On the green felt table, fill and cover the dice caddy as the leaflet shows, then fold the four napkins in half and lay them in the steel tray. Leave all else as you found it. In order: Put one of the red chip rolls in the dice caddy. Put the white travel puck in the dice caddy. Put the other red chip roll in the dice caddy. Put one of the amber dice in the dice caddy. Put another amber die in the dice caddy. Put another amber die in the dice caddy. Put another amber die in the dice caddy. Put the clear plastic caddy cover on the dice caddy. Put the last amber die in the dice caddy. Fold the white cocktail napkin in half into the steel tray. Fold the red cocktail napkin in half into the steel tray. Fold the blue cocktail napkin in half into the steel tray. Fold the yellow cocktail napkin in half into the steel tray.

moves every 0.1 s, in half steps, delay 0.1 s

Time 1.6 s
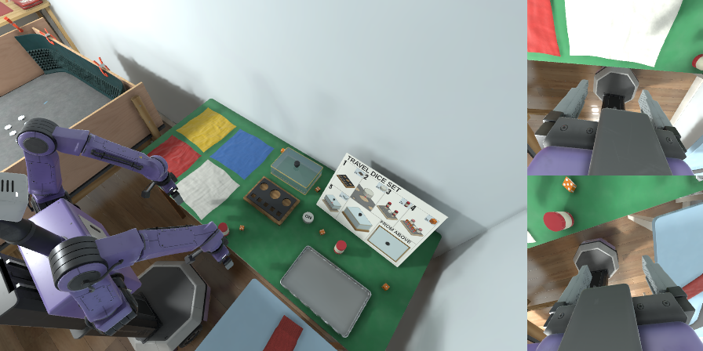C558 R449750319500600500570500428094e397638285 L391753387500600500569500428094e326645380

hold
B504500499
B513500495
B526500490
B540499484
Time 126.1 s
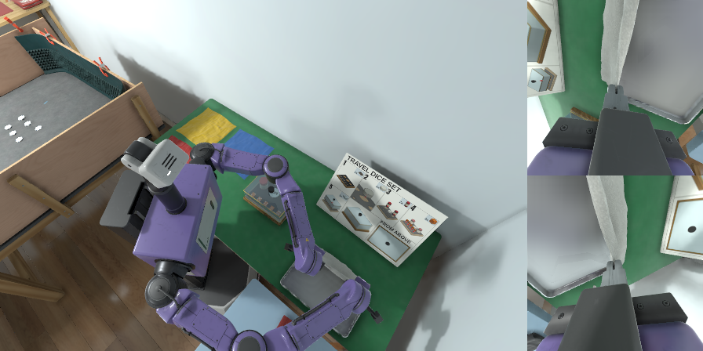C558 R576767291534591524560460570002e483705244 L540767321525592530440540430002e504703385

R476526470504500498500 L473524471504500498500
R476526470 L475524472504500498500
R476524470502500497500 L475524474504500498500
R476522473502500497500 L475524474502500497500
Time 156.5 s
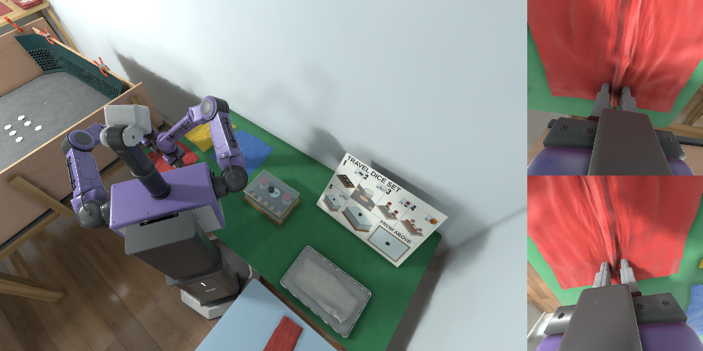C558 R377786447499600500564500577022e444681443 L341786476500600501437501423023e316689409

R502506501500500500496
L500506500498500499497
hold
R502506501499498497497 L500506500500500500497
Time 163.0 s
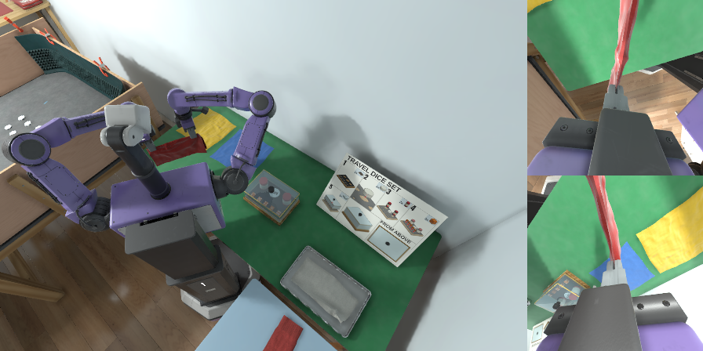C558 R410728449501600500464500593002e492670433 L367728432500600500536500407002e324642367

hold
hold
B500500499
B500500495
B500500488
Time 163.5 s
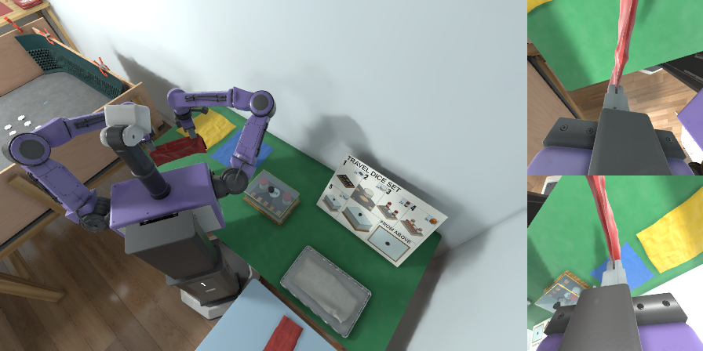C558 R410728449501600500464500593002e492670433 L367728432500600500536500407002e324642367

B500500481
B500500475
L502500501 B500500470
R503500499 B500500464
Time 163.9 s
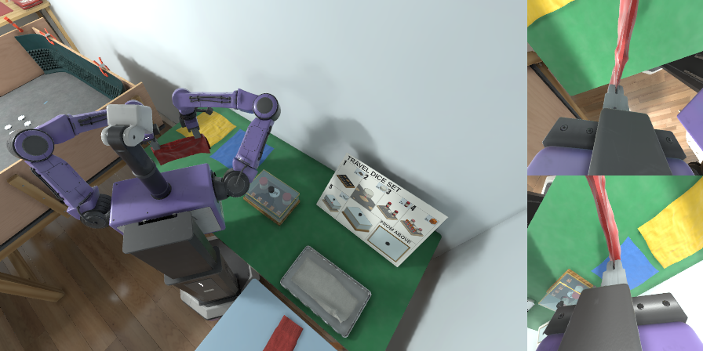C558 R416728449501600500470500595002e496670429 L372728435500600500531500405002e326642371

B500500458
B500500453
B500500448
B500500443
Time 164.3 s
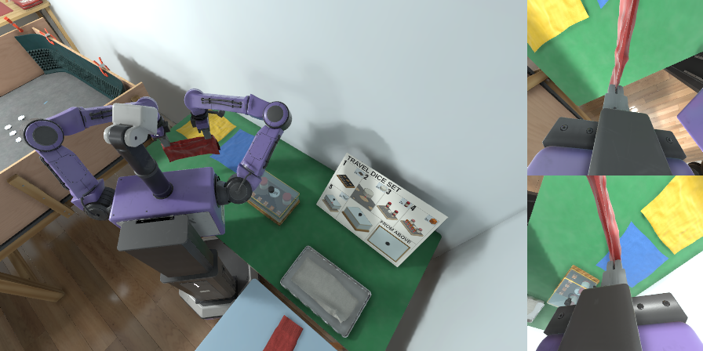C558 R429728447501600500481500598002e506670418 L384728439500600500519500402002e329642381

R502500501 B500500438
B500500434
R503500499 B500500430
L501500498 B500500426
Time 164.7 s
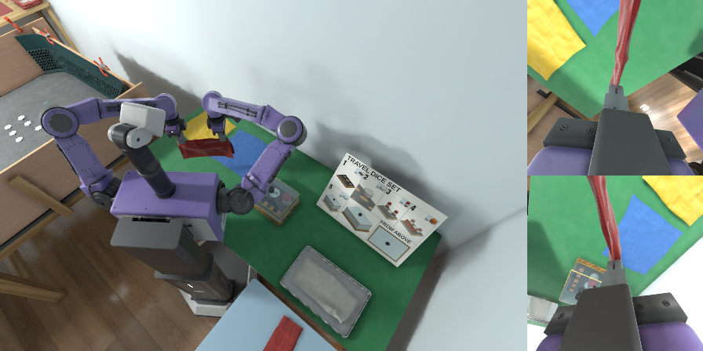C558 R448728442501600500499500600002e517670401 L401728442500600500501500400002e337642394

B500500422
B500500419
L500498500 B500500417
B500500415
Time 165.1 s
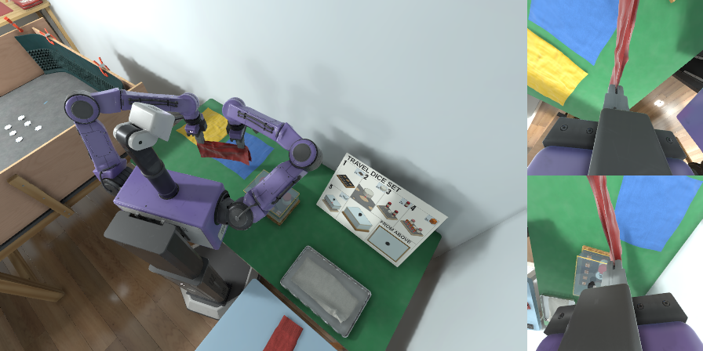C558 R469728431501600500522500598002e527670375 L423728441500600500478500402002e349642409

B500500413
B500500411
B500500410
B500500410
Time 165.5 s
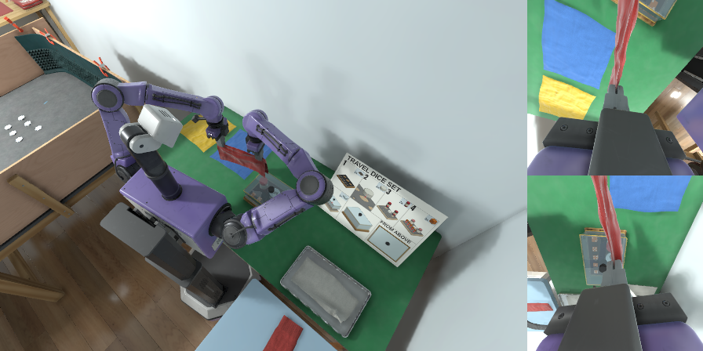C558 R488728414501600500546500589002e531670346 L447728435500600500455500411002e367642422

B500500409
B500500409
B500500410
B500500412
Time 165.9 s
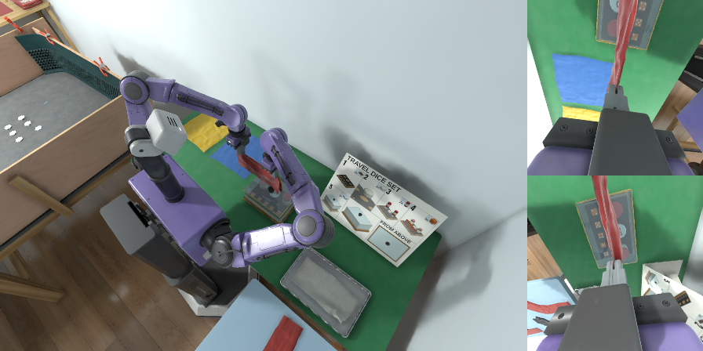C558 R503728391501600500567500574002e527670314 L469728422500600500433500426002e389642430

B500500413
B500500415
B500500417
B500500420
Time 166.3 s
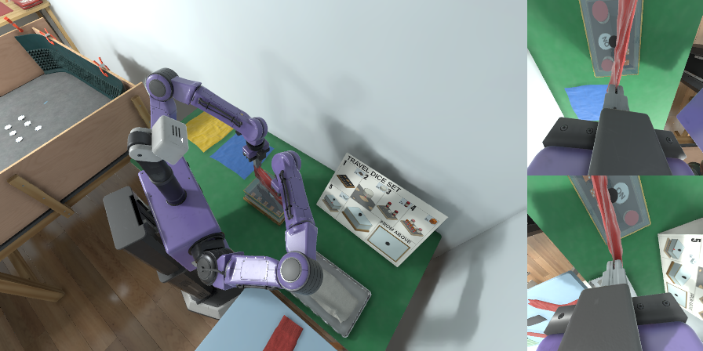C558 R512728366500600500583500555002e516670286 L486728405500600500417500444002e411642433

B500500423
B500500427
B500500430
B500500435
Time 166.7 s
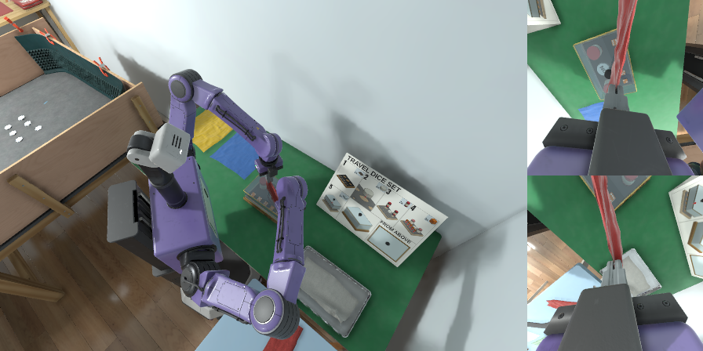C558 R514728344500600499593500536002e500670264 L498728387500600500407500464002e430642430

B500500439
L499500502 B500500444
B500500449
B500500454
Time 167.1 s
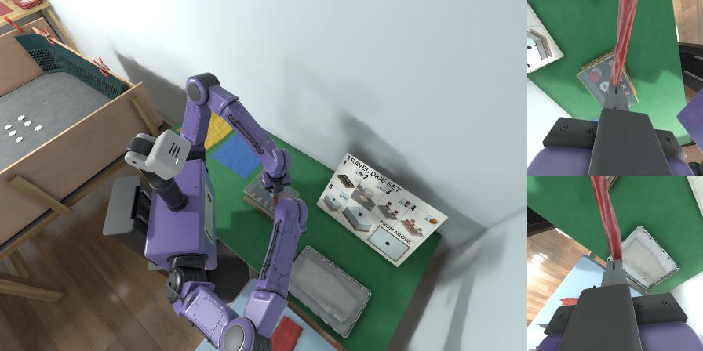C558 R512728326500600499598500519002e484670249 L503728371500600500402500481002e445642425

B500500460
B500500465
B500500471
B500500477
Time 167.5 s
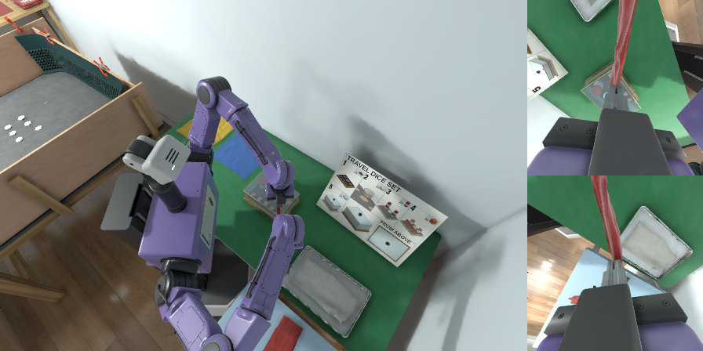C558 R510728314500600499600500508002e472670241 L506728360500600500400500492002e454642420

R502500501 L498500503 B500500483
R501500503 L500500504 B500500489
hold
hold
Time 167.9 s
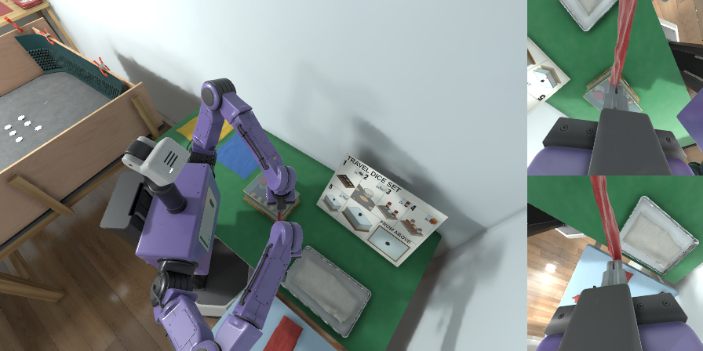C558 R508728310500600499600500504002e466670238 L506728356500600500400500496002e458642418

hold
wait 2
R500500500 L500500500
Le508506509
Le532522532
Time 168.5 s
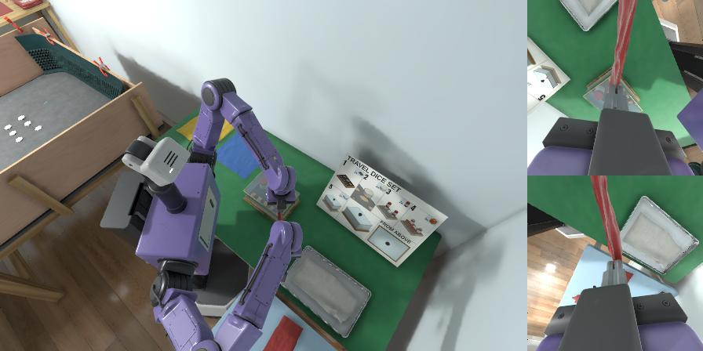C558 R508728310500600499600500504002e466670238 L506728356500600500400500496002e458642418

L499500502e554542554
L499500502e567556564
Le569564560
Le567570552
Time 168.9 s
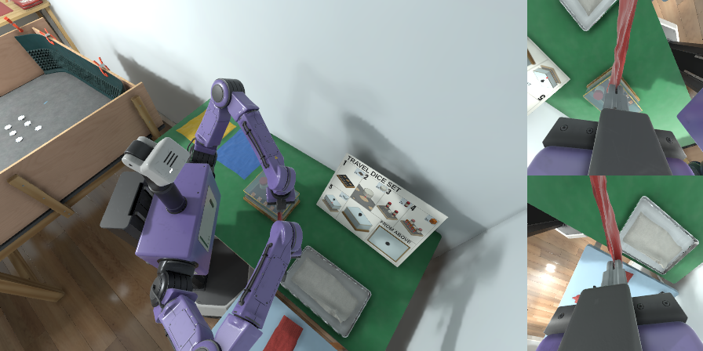C558 R508728310500600499600500504002e466670238 L506728356500600500400500496002e466648426

Le565574544
L498502499502502501500e563578536
Le559580529
Le554582522
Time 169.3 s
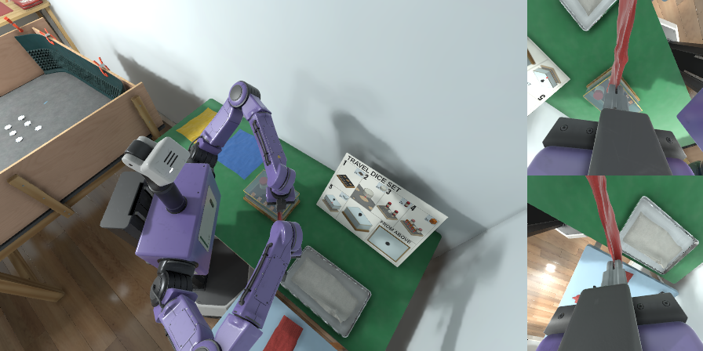C558 R508728310500600499600500504002e466670238 L506727356500600500400500496002e478661435

Le550584517
Le545582510
Le543584506
Le539586499
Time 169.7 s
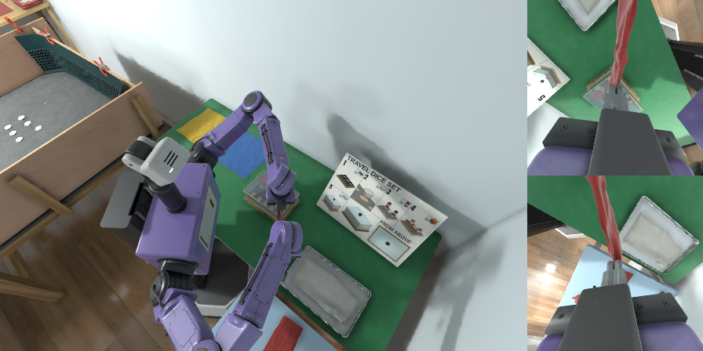C558 R508728310500600499600500504002e466670238 L506728356500600500400500496002e488676438

R508500498501498498500 L503502499500498500500e531570495
R521504496502494497500 L511504497501494498500e518540492
R542506492501488494500 L523508492501488494500
R564510488500480491500 L533512487501482489500
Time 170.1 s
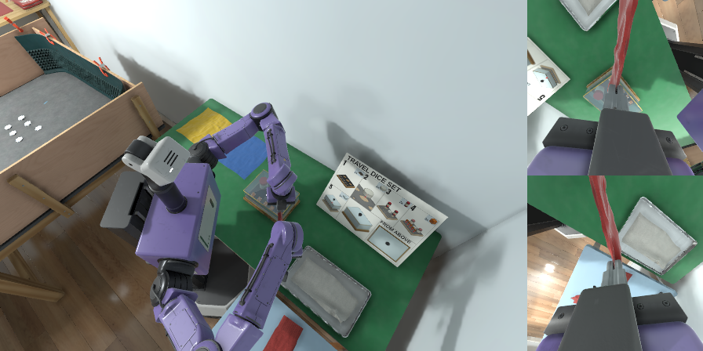C558 R510728310501600500600499505002e467670238 L507728356500600500400500494002e493689437

R581514487501476489500 L542514483502476488500
R595516487502472488500e531536506 L549516479502474488500
R599516488502472485500e533540507 L554516478503472486500
R601516488502470485500 L553516475503472486500
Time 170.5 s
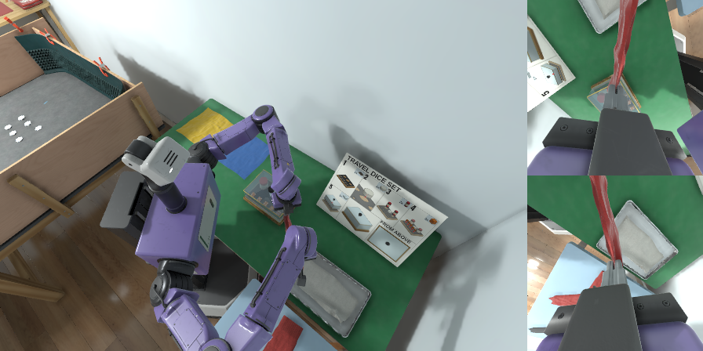C558 R523730308506600502598494519002e471674239 L514730354506600501402507481002e495689434

R599516488504470484500 L553516475503470486500
R598516489506470485500 L553516475505470487500e515500458
R597516491506470485500 L553518475506470485500
R597518491505472487500e533542519 L553518472506472485500
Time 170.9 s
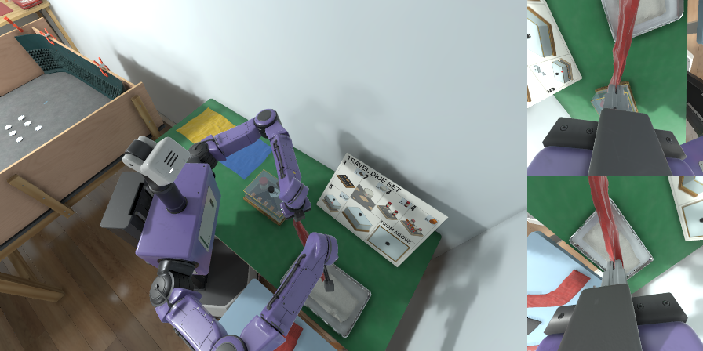C558 R541733306514599506592485536002e477681241 L524733349514599506408515464002e497688427

R592520492505474487500 L550520473505474487500
R584524495505476487500 L546524476506476490500
R576526495505476487500 L543526476506476490500
R571528497504478489500 L541528477506478490500
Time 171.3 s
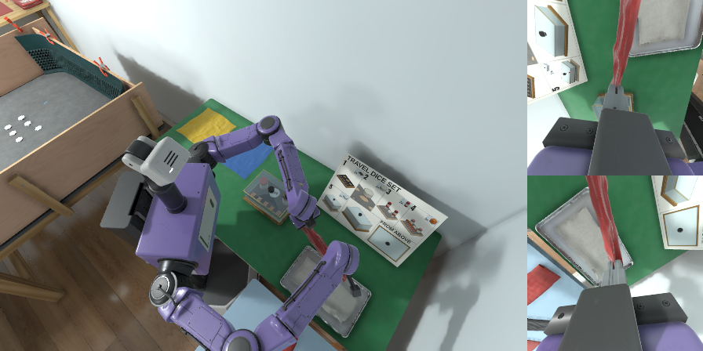C558 R557737305519597512583478550002e482688245 L533737344520597512417523450002e500688418

R568528497506480490500 L540530479505480491500e508512454
R565530498505480491500 L540530479507480492500e507516451
R565530498505480491500 L540532479507480492500
R565530498505480491500 L541530477507480492500
